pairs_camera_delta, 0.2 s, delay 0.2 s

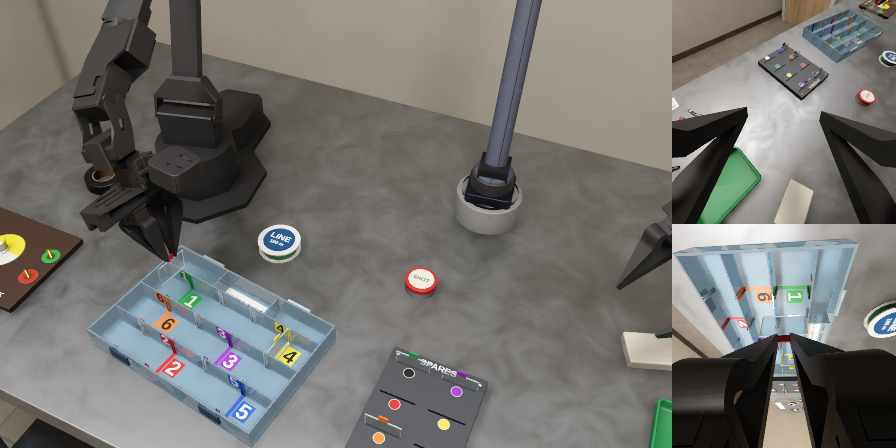R -216 35 853, 29 85 44, 55 -52 65, 11. L 327 86 697, -72 62 30, -30 -67 68, 66. Camera 728, -1 -71 -70

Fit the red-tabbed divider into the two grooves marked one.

R: position x=+0 y=+4 z=+20 rotation rx=-0.3 ry=+0.0 rz=+0.1 grip=-4 | L: position x=+0 y=+0 z=+0
